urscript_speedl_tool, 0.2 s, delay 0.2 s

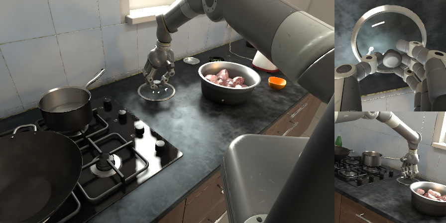R -25 503 939, -12 99 9, -90 -7 -42, 33, tips 0 -26 175, 30 19 176, 0 30 179, -30 20 176. Camera 586, 2 58 81, 100 -4 0

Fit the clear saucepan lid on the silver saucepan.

speedl(in_tool([0.003, 0.136, -0.184, 0.00, 0.00, 0.00]), a=5)
rq_move(225)
set_thumb([0.000, 0.000, 0.000])
set_index([0.000, 0.000, 0.000])
set_middle([0.000, 0.000, 0.000])
set_ring([0.000, 0.000, 0.000])
